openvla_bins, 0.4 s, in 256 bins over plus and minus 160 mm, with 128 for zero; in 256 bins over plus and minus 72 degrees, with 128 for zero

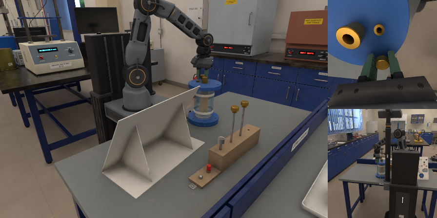R 211 -180 1113, 2 92 39, -90 -15 42, 27. Base. Camera 1334, -3 -92 -39

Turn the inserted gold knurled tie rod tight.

128 128 128 129 167 145 115 128 128 128
